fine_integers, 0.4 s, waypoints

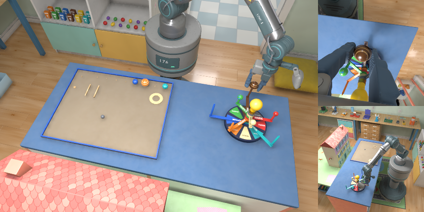R 383 482 141, -1 0 -100, 18 98 -1, 40. Base. Camera 1154 190 1009, -54 -14 -83, -22 97 -1
38339,48203,14073,-2775,-31148,76,4048,0,0,0

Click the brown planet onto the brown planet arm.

38208,48103,12788,-2774,-31157,-51,3083,-1,-4,0
